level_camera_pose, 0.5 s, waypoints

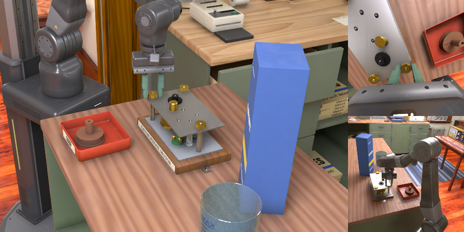R -37 729 1312, 0 100 0, -99 0 -16, 31. Base. Camera 850, 2 52 85, 100 -3 0
R491682578500600500401500484031 B500500500

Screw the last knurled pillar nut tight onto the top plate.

R491682578500600500404500473000
